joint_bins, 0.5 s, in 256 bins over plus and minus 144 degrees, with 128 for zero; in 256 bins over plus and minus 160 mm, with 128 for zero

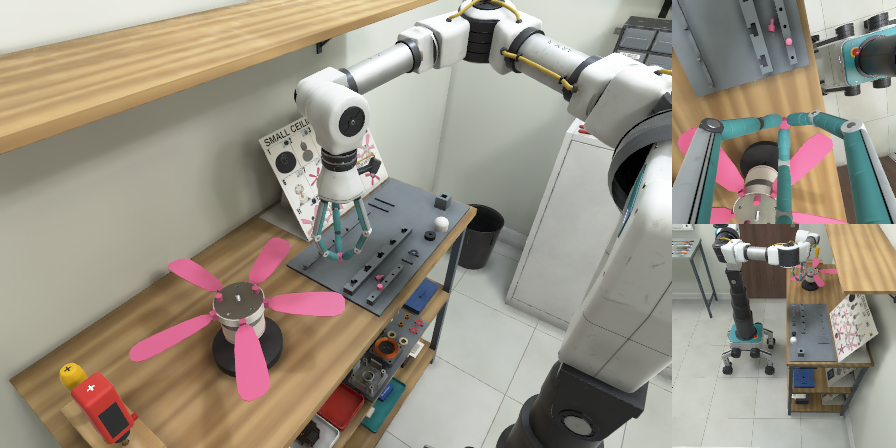R joints 102 29 -106 101 -83 79 116, 458 -28 990, 0 -1 -100, -70 71 0, 8, tips 0 -9 199, 9 6 199, -9 6 199. Torso joints 407. Base. Camera 95 470 1544, 47 -63 -61, -80 -60 0

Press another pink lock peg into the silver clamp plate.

125 111 130 107 130 131 109 0 128 128 128 128 128 128 128 128 128 128 128 128 128
